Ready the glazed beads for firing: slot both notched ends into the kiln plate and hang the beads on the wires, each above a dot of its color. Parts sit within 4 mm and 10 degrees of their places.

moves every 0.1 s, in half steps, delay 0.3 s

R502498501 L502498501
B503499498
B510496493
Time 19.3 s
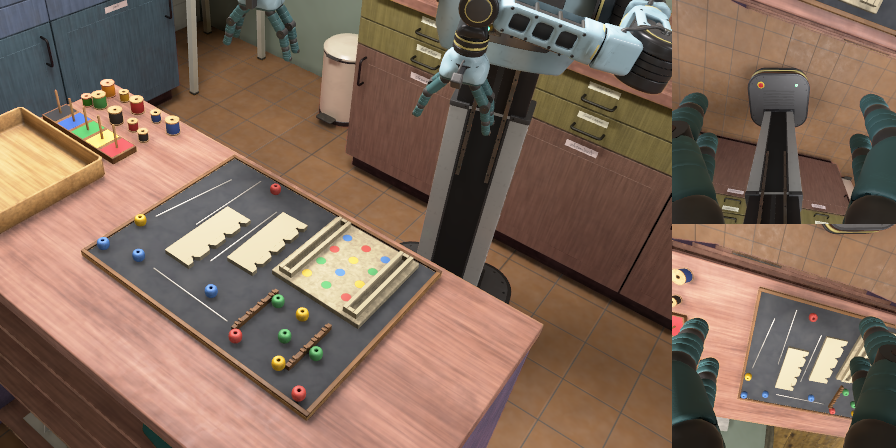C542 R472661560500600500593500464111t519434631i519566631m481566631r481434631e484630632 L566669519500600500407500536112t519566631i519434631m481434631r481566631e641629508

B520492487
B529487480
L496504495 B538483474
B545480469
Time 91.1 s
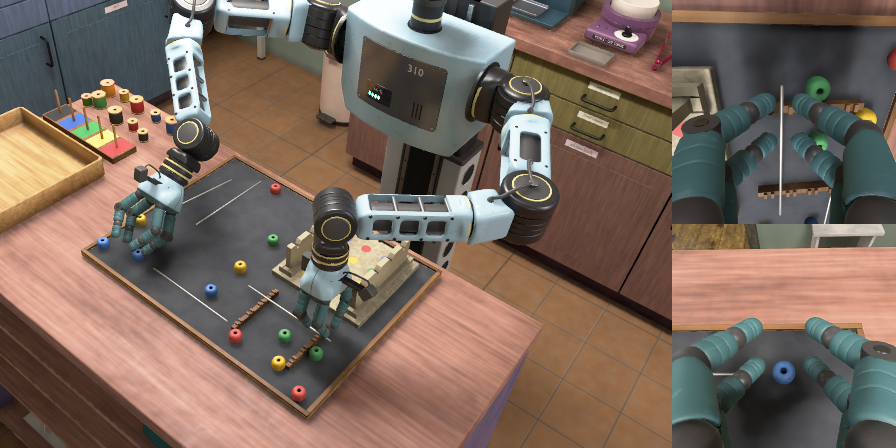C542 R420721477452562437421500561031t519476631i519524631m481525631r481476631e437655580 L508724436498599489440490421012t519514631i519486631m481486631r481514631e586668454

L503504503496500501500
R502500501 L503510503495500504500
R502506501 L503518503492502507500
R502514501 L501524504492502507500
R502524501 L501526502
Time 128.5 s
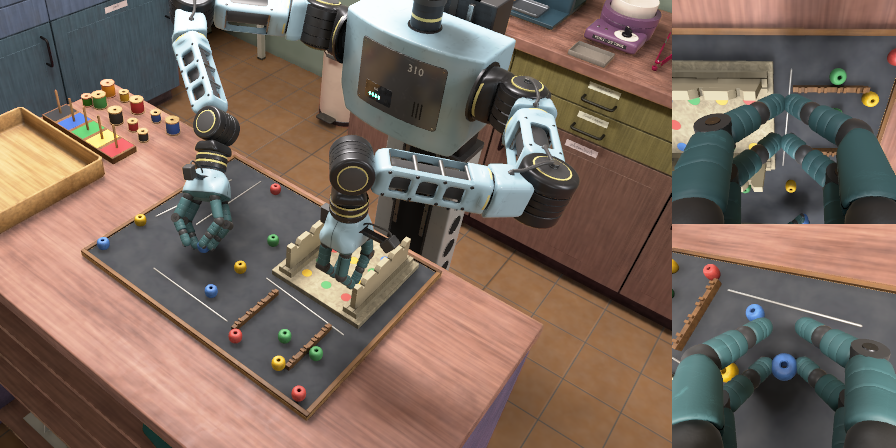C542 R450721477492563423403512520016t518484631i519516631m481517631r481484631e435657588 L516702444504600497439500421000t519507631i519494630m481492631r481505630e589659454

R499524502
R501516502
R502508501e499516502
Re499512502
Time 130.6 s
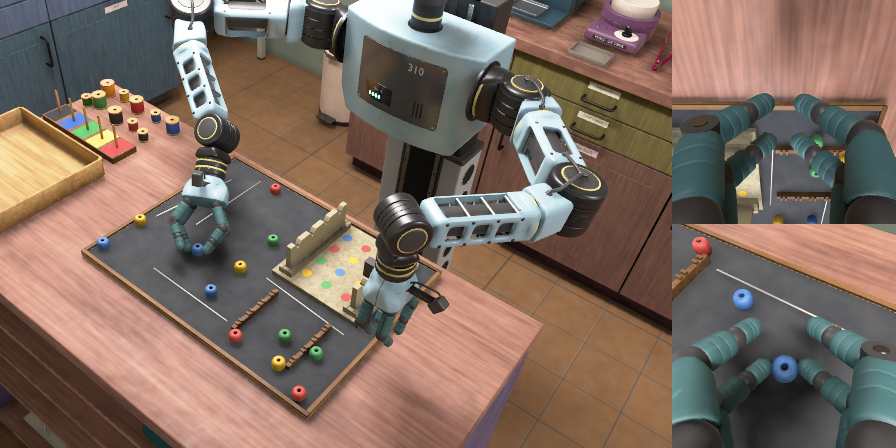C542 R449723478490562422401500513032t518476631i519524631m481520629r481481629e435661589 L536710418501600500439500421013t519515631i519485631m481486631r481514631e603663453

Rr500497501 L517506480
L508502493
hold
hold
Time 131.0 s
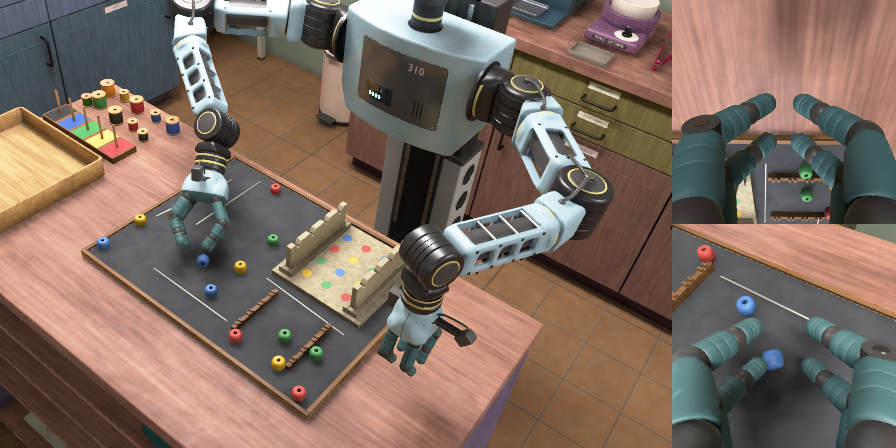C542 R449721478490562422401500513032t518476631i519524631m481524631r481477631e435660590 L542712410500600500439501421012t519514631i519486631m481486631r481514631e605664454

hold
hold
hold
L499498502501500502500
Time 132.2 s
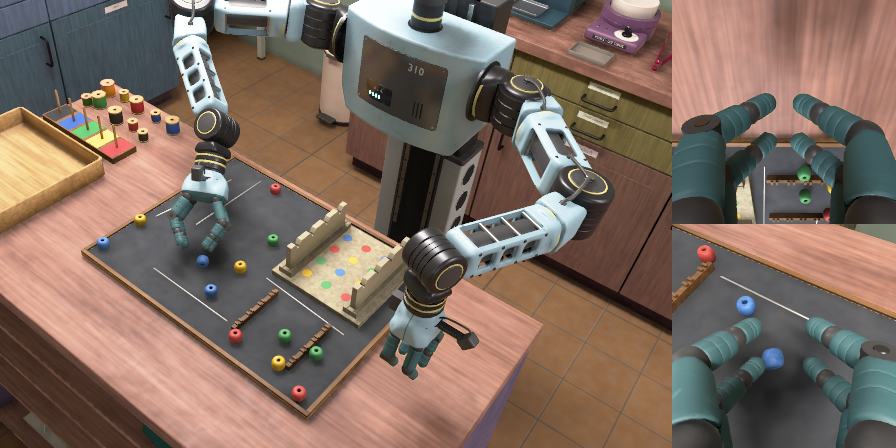C542 R449721478490562422401500513033t518475632i519525631m481525632r481476631e435660590 L542713410500600500439500421012t519514631i519486631m481486631r481514631e605664454

Rt500472497i500530497m500530497r500470497
Rt500482496
hold
Rt500497499
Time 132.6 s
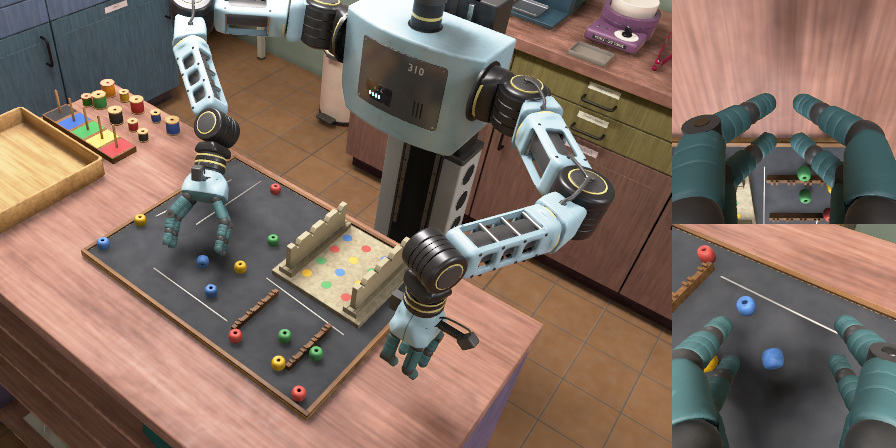C542 R449721478490562422401500513098t518442633i519557634m481557634r481443634e435660590 L542713410500600500439500421012t519514631i519486631m481486631r481514631e605664454

Rt501500500i500500499m500500499r500500499
R502500508502502499500t500512500i500489499m500489499r500511499
R505500515508504498500i500489500
R507500531517510493500t500511500i500489500m500489500r500511500e502472501
R510500547528516488500t500511500i500489500m500489500r500512500
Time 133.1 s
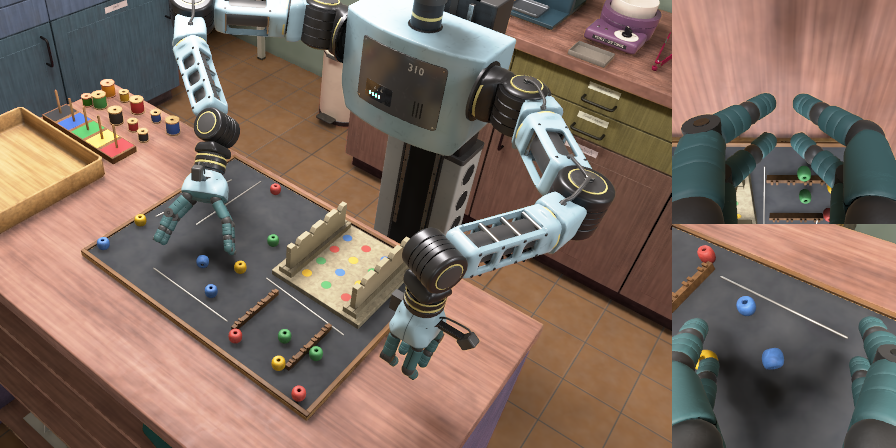C542 R449721478490562422401500513111t519435631i519565631m481565631r481435631e435660590 L542713410500600500439500421012t519514631i519486631m481486631r481514631e605664454

R513500567539522484500t500512496i500489499m500488498r500512497
R518502582548528480500t500511492i500489494m500489494r500512493
R521504594556532477500t500516484i500488488m500487487r500515486
R523504600562534476500t500515484i500483482m500484483r500516483
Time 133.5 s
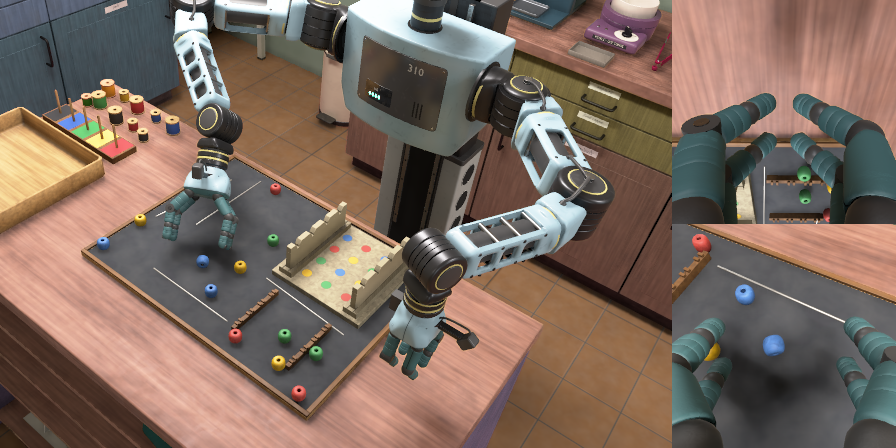C542 R450721482488568428402502518087t519449631i519552631m481552631r481448631e435656590 L542713410500600500439500421012t519514631i519486631m481486631r481514631e605664454

R524504601563536473500t500512487i500486485m500486485r500513486
R522504602563536473500t500508492i500489489m500490489r500509490
R519504594559532474500t500508496i500491493m500491493r500508494
R518504584552528478500t500510498i500492496m500492496r500509497
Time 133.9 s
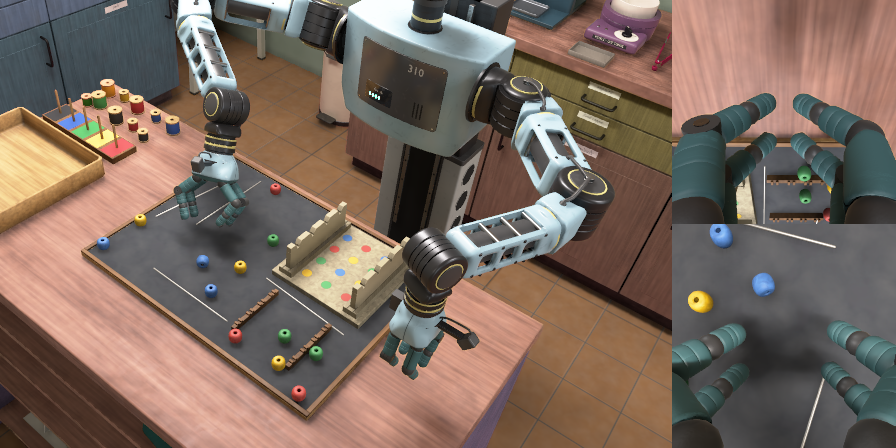C542 R453723499488589457408506539046t519471615i519533618m481533618r481468617e436649592 L542713410500600500439500421012t519514631i519486631m481486631r481514631e605664454

R515502566541522484500t500511500i500491498m500490499r500510499e502490487
R510502549532518488500t500505500i500492499m500489499r500506499e502490487
R507500531521510492500t500504500m500495500r500505500
Ri500495500m500495500r500505500
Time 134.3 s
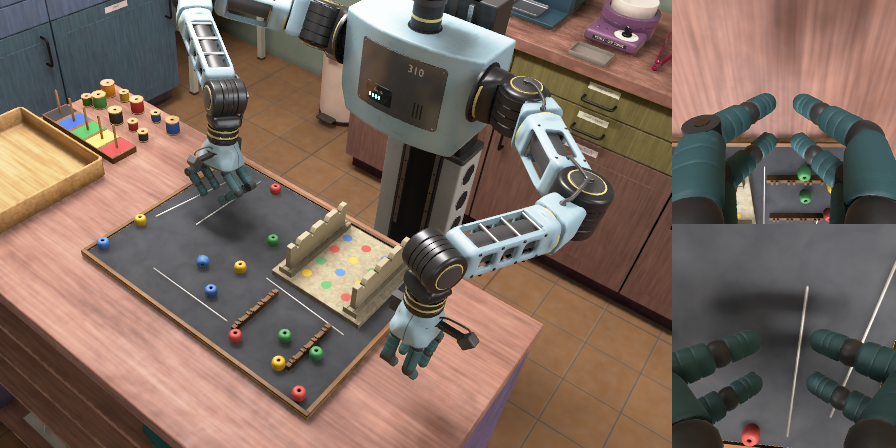C542 R456724515496599488418503557024t519481609i519522610m481522609r481479610e437648592 L542713410500600500439500421012t519514631i519486631m481486631r481514631e605664454

Rt500501499i500499499m500499499r500502499
R501500504t500502499i500497498m500497498r500503498
Ri500499499m500499499r500501499
Rt500502499i500497499m500497499r500503499
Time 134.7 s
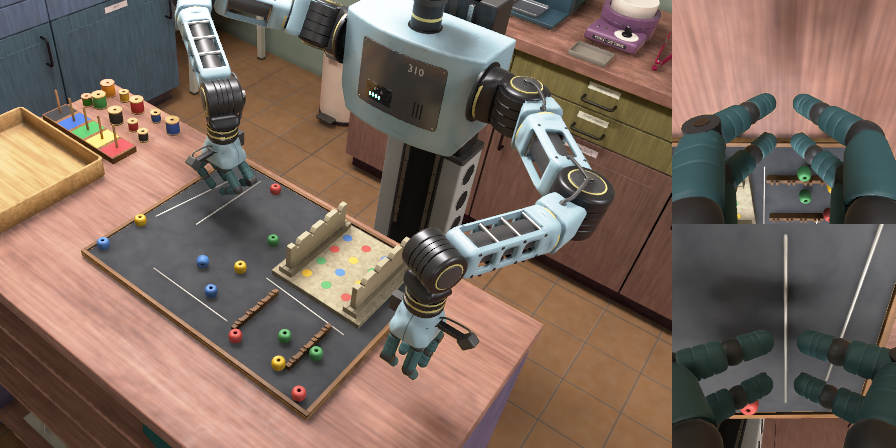C542 R457724520500600499421500561012t519487609i519516609m481515609r481485609e437647591 L542713410500600500439500421012t519514631i519486631m481486631r481514631e605664454

hold
Rt500500501i500500501m500500501r500500501
R501500502500502500500t500499502i500500502
R499500502t500499501
Ri500500501m500501501
hold
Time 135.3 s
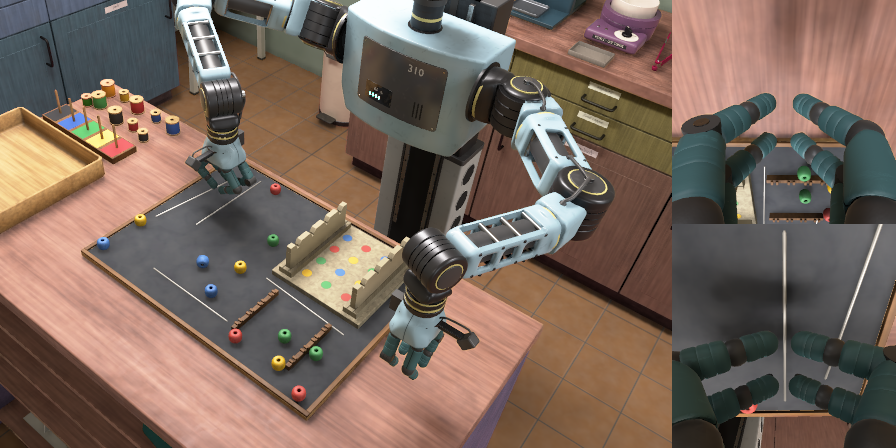C542 R457724520500600500421500562008t519488609i519513608m481512608r481488608e437647591 L542713410500600500439500421012t519514631i519486631m481486631r481514631e605664454

hold
R501500502
R501506502
R501514502
R501526502
R501536502
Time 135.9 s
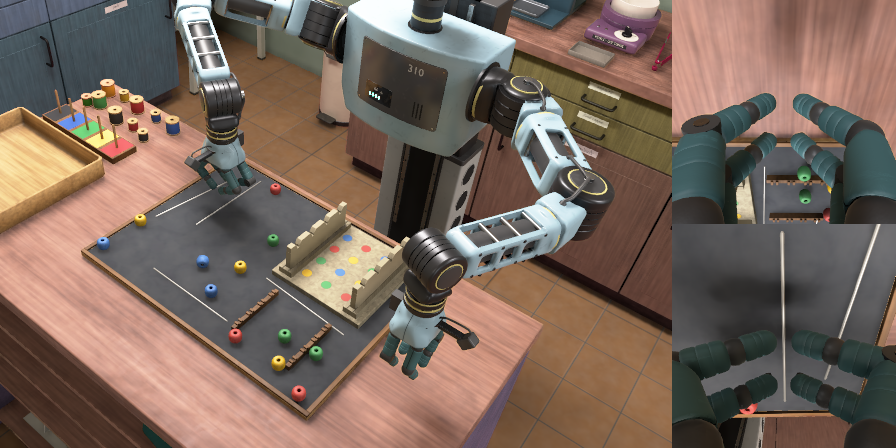C542 R457724520500600500422500562008t519488609i519513609m481512609r481487609e437647591 L542713410500600500439500421012t519514631i519486631m481486631r481514631e605664454

R501544502
R500546500
R501542502
R501534502
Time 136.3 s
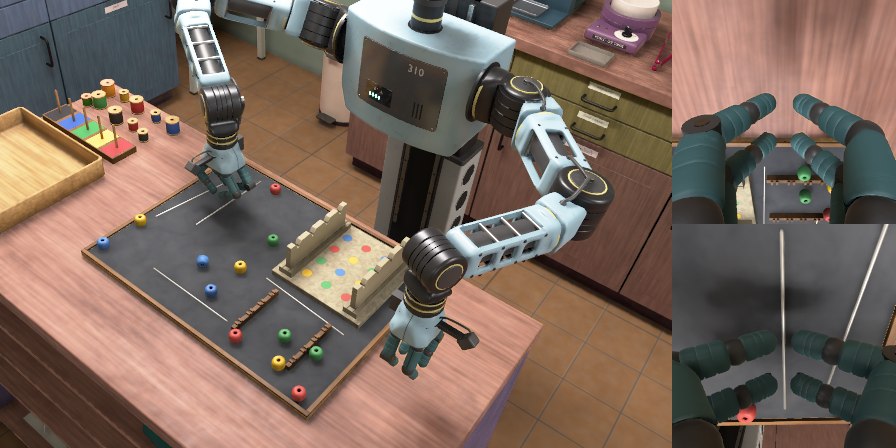C542 R457729520500600500422500562008t519488609i519513609m481512609r481487609e436649589 L542713410500600500439500421012t519514631i519486631m481486631r481514631e605664454

R501524502
R501514502
hold
hold
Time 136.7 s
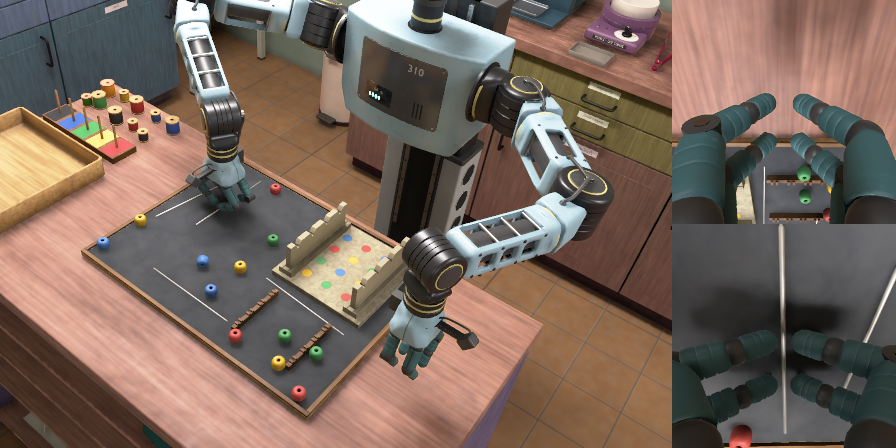C542 R457736520500600500422500562008t519488609i519513609m481512609r481487609e436652588 L542713410500600500439500421012t519514631i519486631m481486631r481514631e605664454

R502504501500498500500t500505500i500495500m500495500r500505500
R502506501
Rt500505500m500495500
Rt500505500i500495500m500495500r500505500
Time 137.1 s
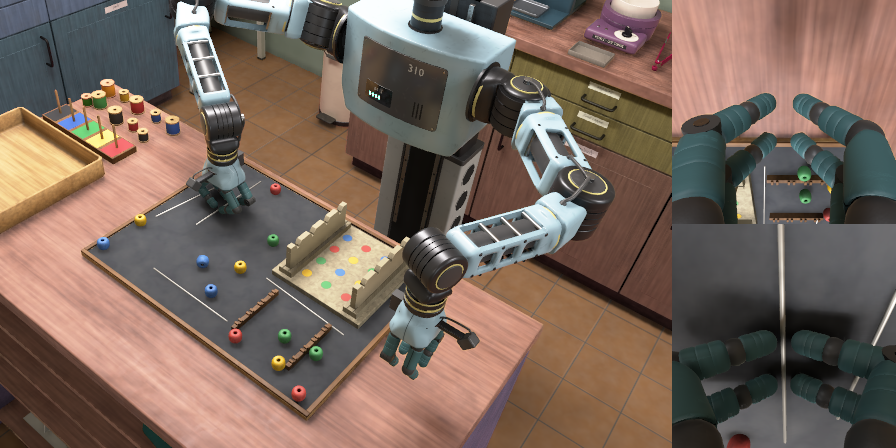C542 R457737520500600500422500562008t519488609i519513609m481512609r481487609e436652587 L542713410500600500439500421012t519514631i519486631m481486631r481514631e605664454

hold
Rt500501500i500498499m500498499r500502499
Rt500501499i500497498m500497498r500503498
hold
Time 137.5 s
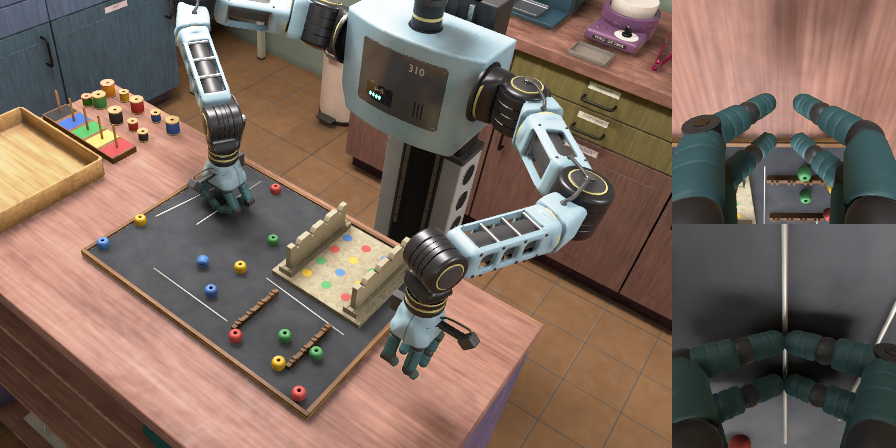C542 R457737520500600500421500561000t519495608i519507609m481507609r481493609e436652587 L542713410500600500439500421012t519514631i519486631m481486631r481514631e605664454

R499496502t500502499m500496498r500504498
R499488502
R499480502500502500500r500502499
R501478502i500497498r500503498
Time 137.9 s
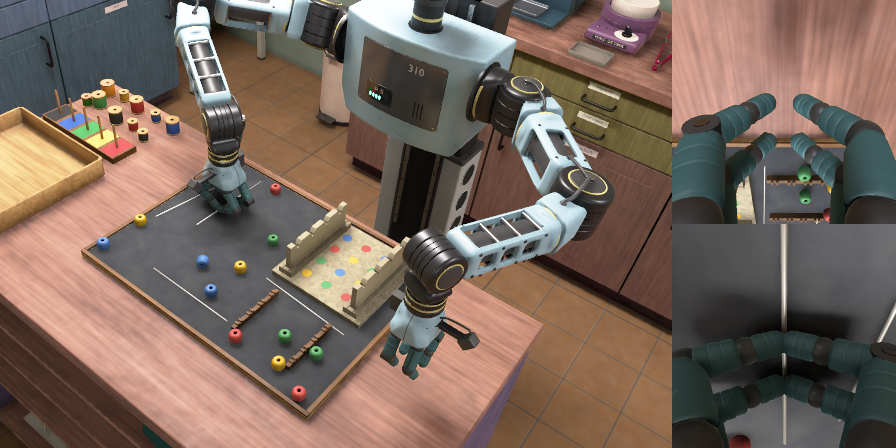C542 R457737520500600500421500561000t519495608i519506608m481505608r481495608e436652587 L542713410500600500439500421012t519514631i519486631m481486631r481514631e605664454

R503482503t500503498i500496498m500496497
hold
hold
hold
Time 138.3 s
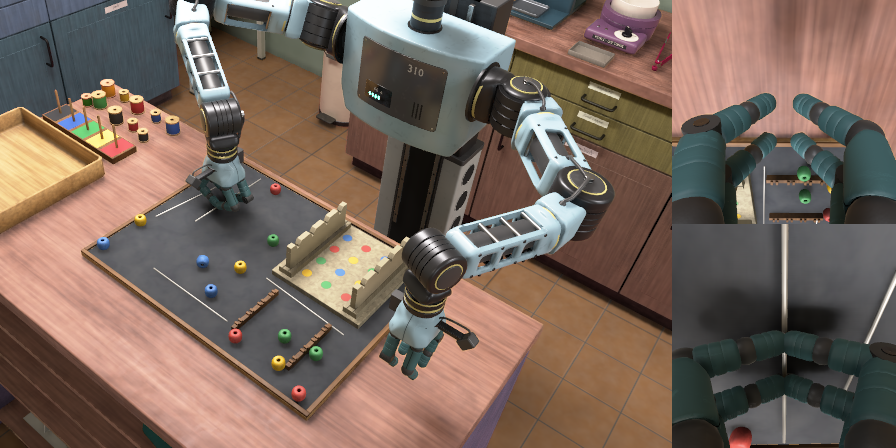C542 R457735520500600500422500562000t519495608i519506608m481505608r481495608e436651588 L542713410500600500439500421012t519514631i519486631m481486631r481514631e605664454

hold
R501492502
R500482500
R503462497500504500500e504482499
R506444492498506501500e506474500
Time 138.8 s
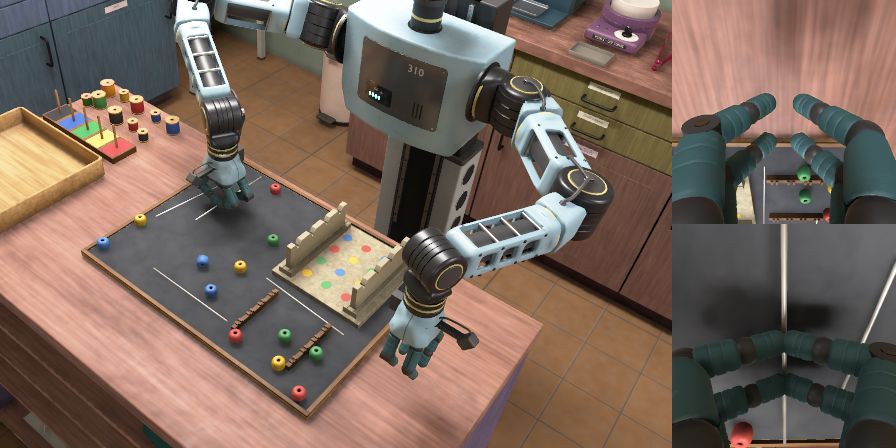C542 R457734520500600500422500562000t519495608i519506608m481505608r481495608e436651588 L542713410500600500439500421012t519514631i519486631m481486631r481514631e605664454

R509424487498512501500
R511412480498516501500
R516410470498524499500
R521416458496530499500
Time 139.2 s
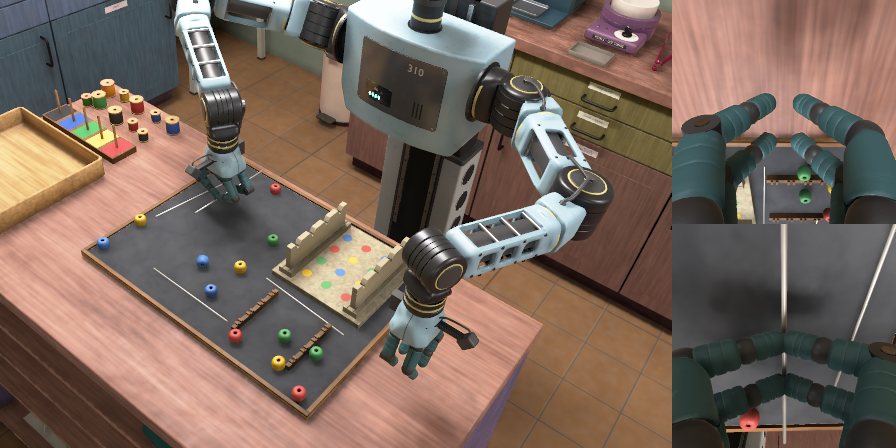C542 R458726519500600499424500564000t519495608i519506608m481505608r481495608e437647589 L542713410500600500439500421012t519514631i519486631m481486631r481514631e605664454

R530434439494542500500
R539454420493552498500
R549474398491562498500e533470405
R556488386489568499500e543476390
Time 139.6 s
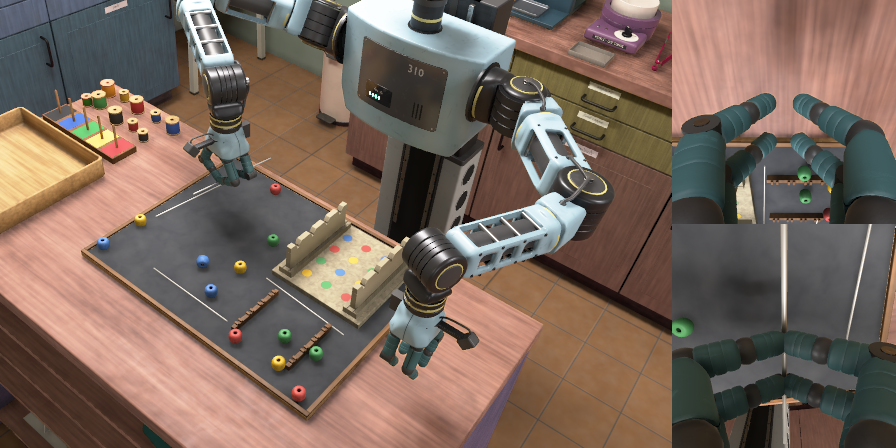C542 R461712512500600497435502576000t519495608i519506608m481505608r481495608e439642585 L542712410500600500439500421012t519514631i519486631m481486631r481514631e605664454

R560496378487572500500e552480387
R562500378487576500500
R562502378485576498500 L501498504
R562500378485576500500
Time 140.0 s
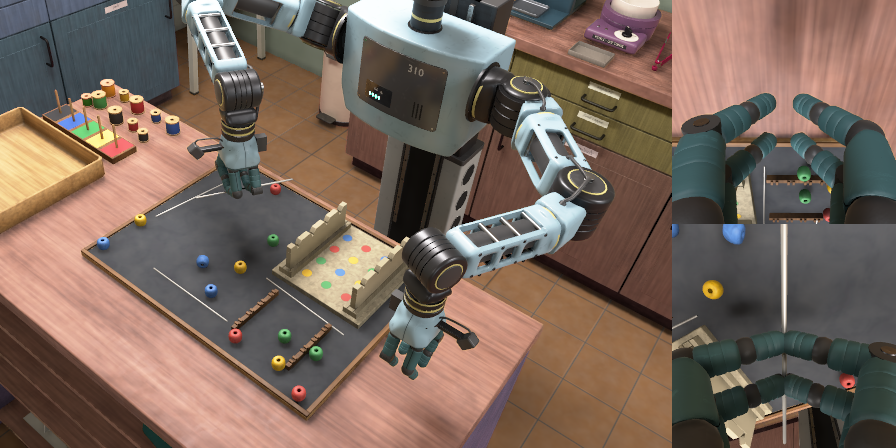C542 R468708496499600494463505593000t519495608i519506608m481505608r481495608e443638573 L542713410500600500439500421012t519514631i519486631m481486631r481514631e605664454

R560502378485576500500
R559504381485574500500
R554514392487568500500
R546526407487558500500
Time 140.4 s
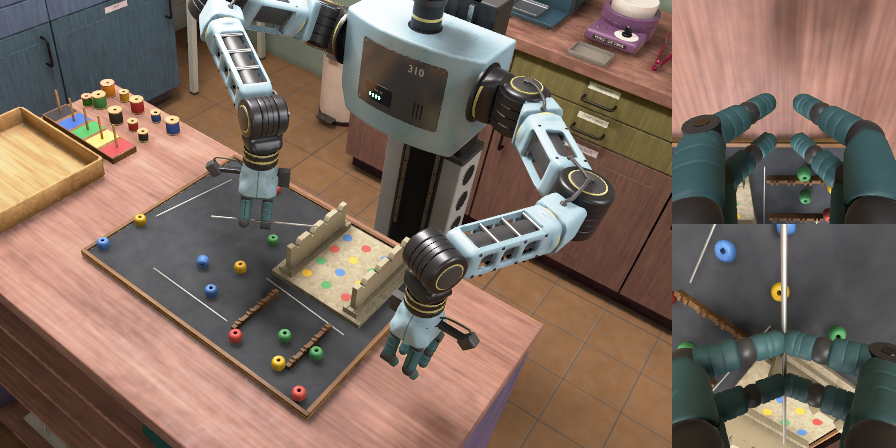C542 R478708475495599489506512599000t519495608i519506608m481505608r481495608e454637554 L542713410500600500439500421012t519514631i519486631m481486631r481514631e605664454

R534544430489546499500
R523560450492536500500
R515574466494526500500
R510580476494520502500
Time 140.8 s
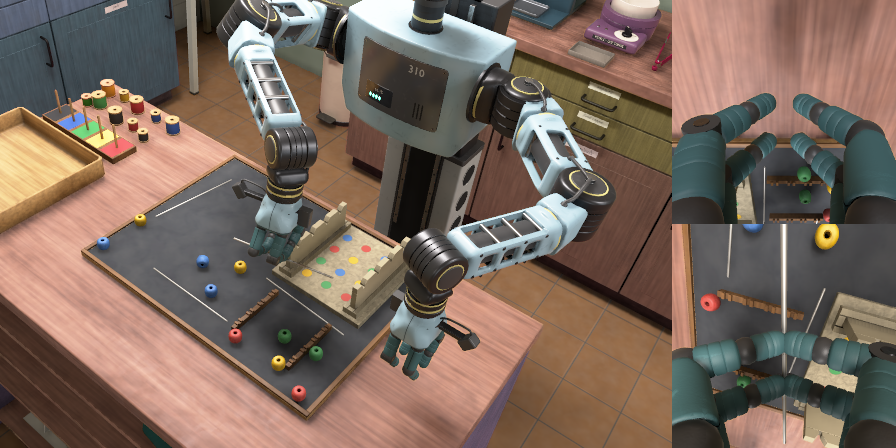C542 R488712455490598486546517587000t519495608i519506608m481505608r481495608e472643536 L542713410500600500439500421012t519514631i519486631m481486631r481514631e605664454

R508578483494514502500
R505570488496512501500
R503556495
R500542500
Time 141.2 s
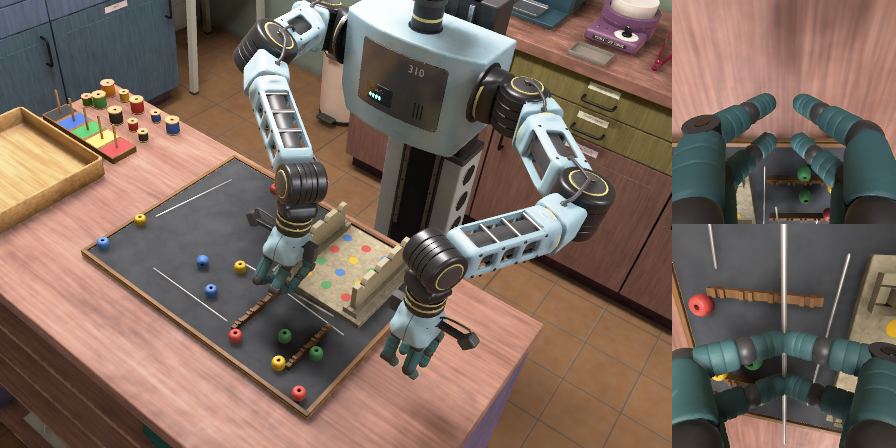C542 R490723450488598485556519580000t519495608i519506608m481505608r481495608e477650532 L542713410500600500439500421012t519514631i519486631m481486631r481514631e605664454

R499526502
R499514504498500501500
Ri500497498m500495496r500504497e498514499
R499502504
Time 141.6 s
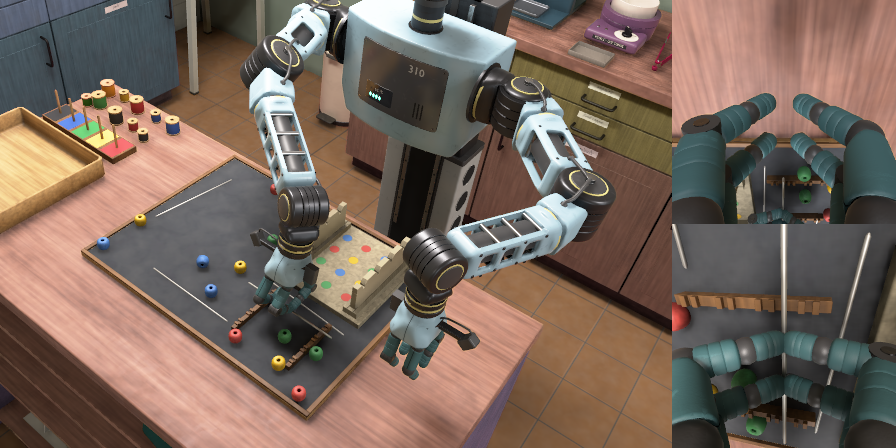C542 R491732449487598484560520578000t519495608i519506608m481505608r481495608e480657529 L542713410500600500439500421012t519514631i519486631m481486631r481514631e605664454

hold
hold
hold
hold
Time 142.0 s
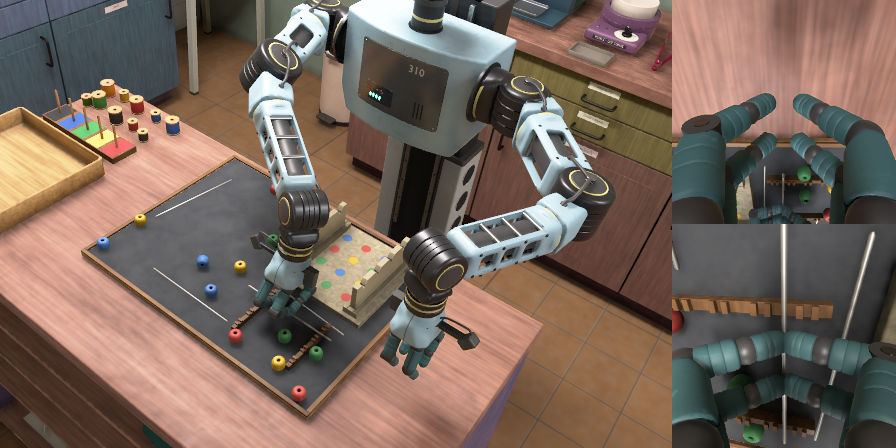C542 R491734449487598484560521578000t519495608i519506608m481505608r481495608e480658529 L542713410500600500439500421012t519514631i519486631m481486631r481514631e605664454

hold
hold
R500498506
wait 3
Rt500502499i500498499m500496497r500503498
R499498502500502500500t500501499i500499499m500499499r500501499
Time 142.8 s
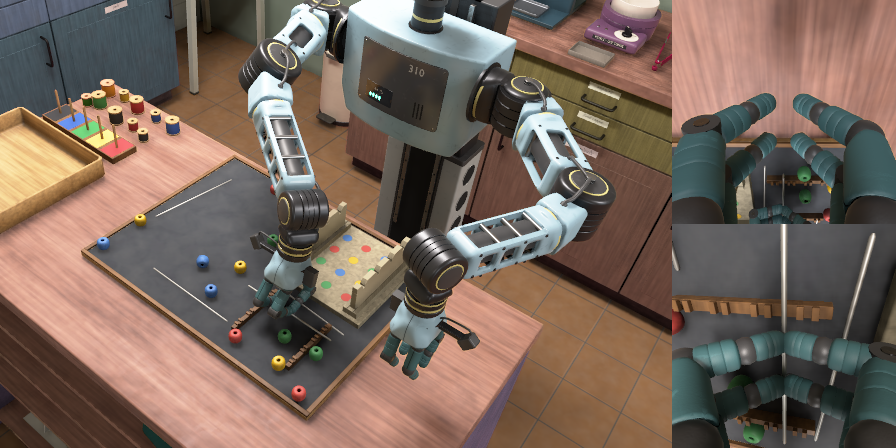C542 R491734449487598484560521578000t519495608i519506608m481505608r481495608e479658530 L542713410500600500439500421012t519514631i519486631m481486631r481514631e605664454

Rt500499500i500501500m500501500r500499500
Rt500496500i500503500m500503500r500497500
R501494504t500494500i500506500m500506500r500494500
R501488504500498500500t500491500i500509500m500509500r500491500
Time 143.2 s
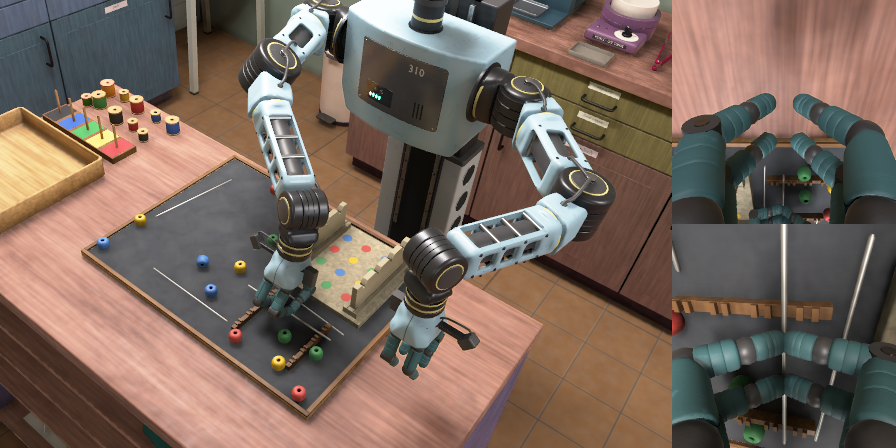C542 R490734449487598484560521577000t519495608i519506608m481506608r481495608e479659530 L542713410500600500439500421012t519514631i519486631m481486631r481514631e605664454

R499476504r500492501
R499466504t500495501m500505501
R499454504
R501448504
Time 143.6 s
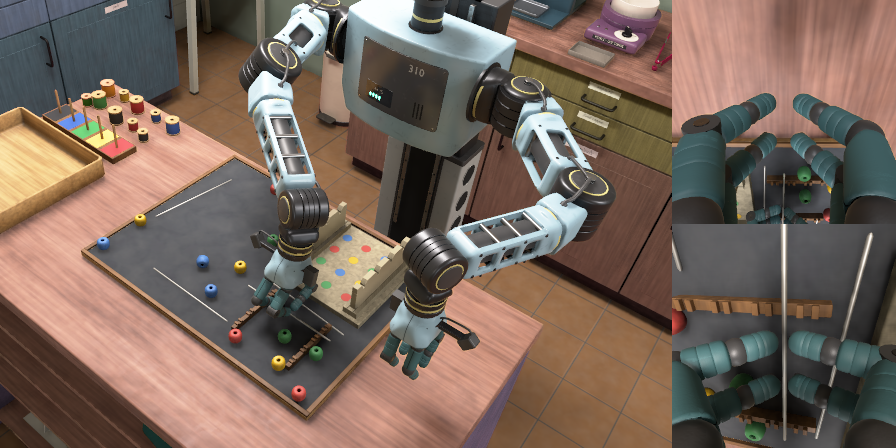C542 R491733449487598484560520577009t519487608i519512608m481512608r481488608e479658530 L542713410500600500439500421012t519514631i519486631m481486631r481514631e605664454

R501450504m500501500
R499462504
R499476504
hold
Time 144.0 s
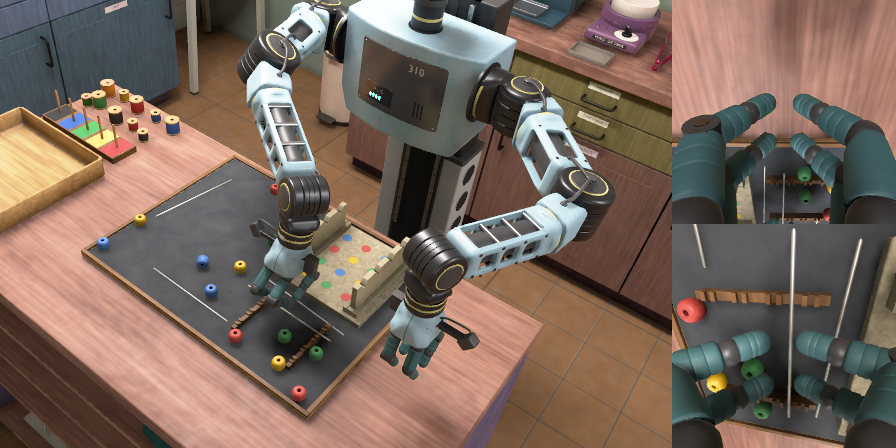C542 R491725449487598484559521578015t519484609i519516609m481516609r481484609e479654531 L542713410500600500439500421012t519514631i519486631m481486631r481514631e605664454

hold
hold
Ri500501501
Rt500494507i500506508m500505507r500494507
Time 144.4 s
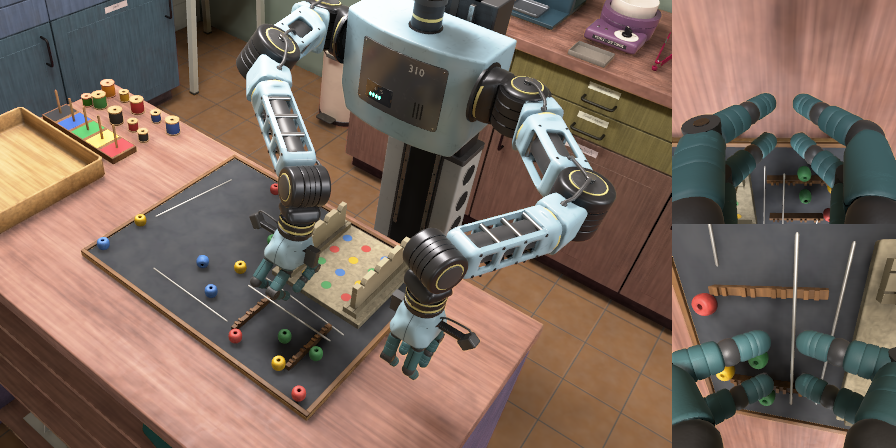C542 R490722449487598484560520578015t519484609i519516609m481516609r481484609e478652531 L542713410500600500439500421012t519514631i519486631m481486631r481514631e605664454

Rt500480518i500521519m500521519r500479519
Rt500463521i500538522m500539522r500461522
Rt500459513i500540515m500540515r500460515
Rt500472505i500532505m500532505r500468505
Rt500487500r500482500
Rt500495499
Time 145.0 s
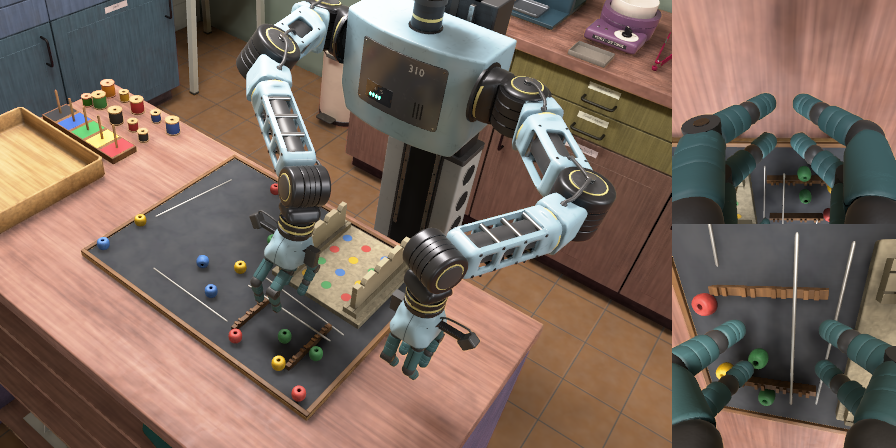C542 R490722449487598484560520578068t519456630i519541630m481542630r481459629e478652531 L542713410500600500439500421012t519514631i519486631m481486631r481514631e605664454

hold
Rt500504500i500494500m500494500r500506500 L497498505
R494498508499496502500t500512500i500488500m500488500r500512500 L491502511498500501500
R487496512500490508500t500512500i500488500m500488500r500511500 L478504519496500501500
R473494521500480515500t500511500i500489500m500489500r500510500 L462512534494500502500
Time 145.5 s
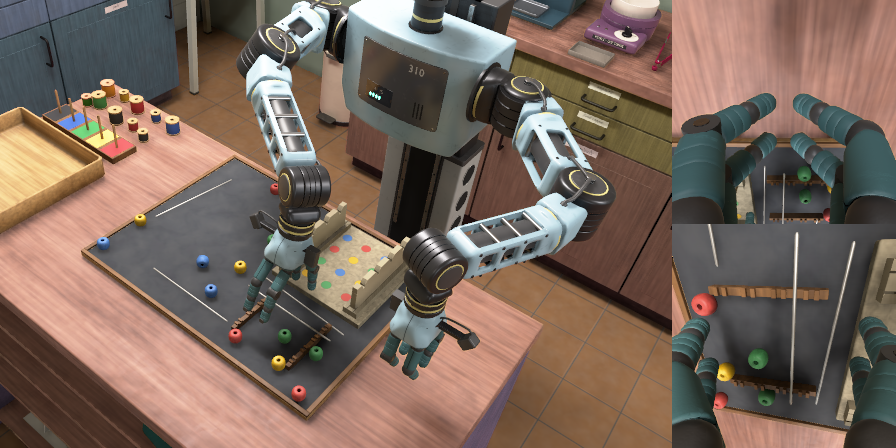C542 R491722449487598484559520578111t519435631i519565631m481566631r481434631e478652531 L542713410500600500439500421012t519514631i519486631m481486631r481514631e605664454

R462492528502470520500t500511500i500489500m500489500r500511500 L445516547490500503500e482502497
R450490536502460529500t500512500i500489500m500489500r500511500 L425524564488500503500e472504498
R442488542502452537500t500511500i500489500m500489500r500510500 L409528575487500506500e460508497
R435488548504446541500t500511500i500489500m500490500r500510500 L401532581487500506500e449510498
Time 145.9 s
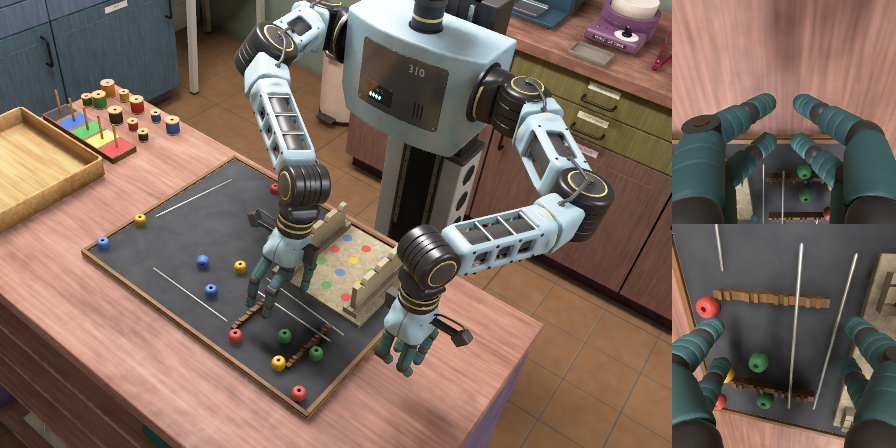C542 R489722450484597483555523581089t519448631i519553631m481553631r481446632e477651532 L539714412499600499439499421012t519514631i519486631m481486631r481514631e605664453

R431488549504444543500t500512500i500489500m500489500r500510500 L401532581485500506500
R432488551504444543500t500512500i500489500m500489500r500511500 L410530577487500506500
R434488551504442543500t500507500i500488500m500489500r500511500 L422524567489500505500
R434488553504442543500t500506500i500495500m500490500r500512500e460464549 L440518551491500505500
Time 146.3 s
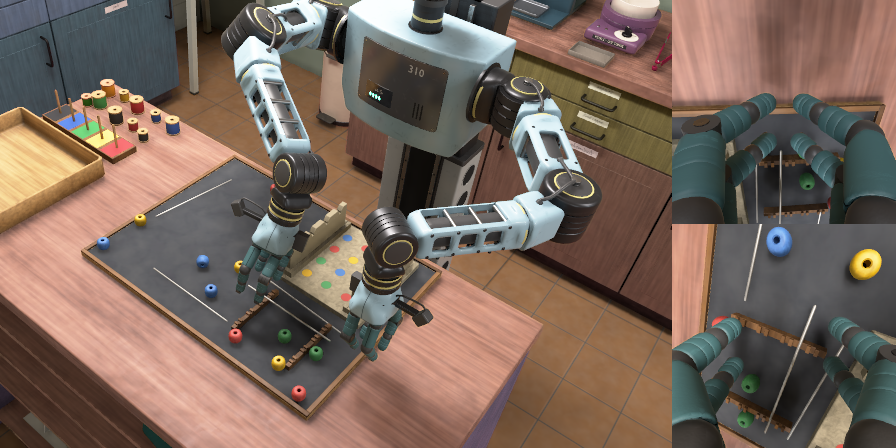C542 R478720457469592477522530593059t519464631i519539631m481539632r481459632e469642539 L523719424497600491439491421012t519514631i519486631m481486631r481514631e597666453

R436488552504442543500i500494500m500494500r500506500e451478554 L458512535
R436490552504444543500t500501499i500498499m500498499r500502499e438498560 L477506521
R436490552504444543500t500505499i500491498m500493498r500507498e428518567
R440494551504444543500t500501500i500498500m500498500r500503500e424530574 L497500505
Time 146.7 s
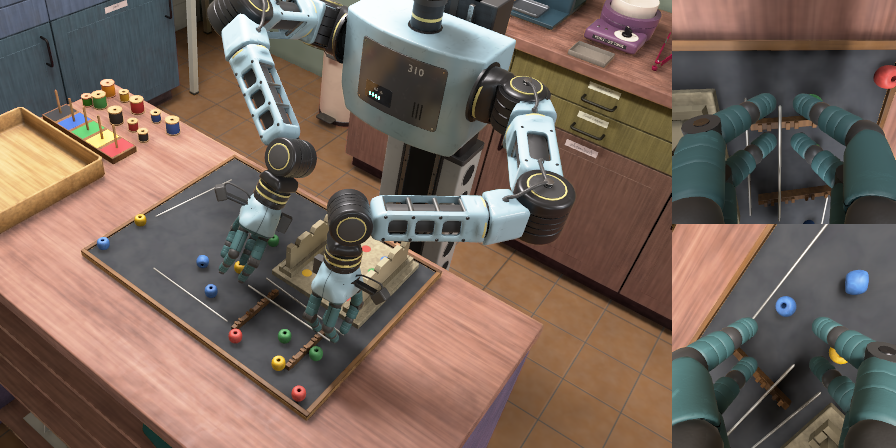C542 R467718464458585468487530595039t519473631i519528632m481529632r481470632e464636545 L511723434495599485439484422012t519514631i519486631m481486631r481514631e590667453

R443496548504446541500i500499500m500499500r500502500e427538578
R452504543503450539500e439538570
R463512536504456534500e451540560
R474520524502464529500e463540544
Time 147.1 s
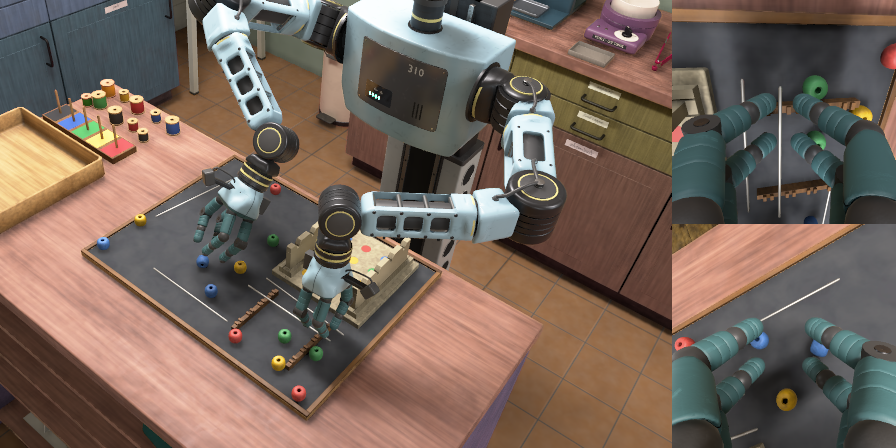C542 R456716472451574454451520585029t519477631i519523630m481523631r481476631e453637556 L508724436494598483440483422012t519514631i519486631m481486631r481514631e588667454

R484524517502472520500e477534528
R492522509500480515500e486526515
R499518504501488510500e493516504
R501510502e498510499
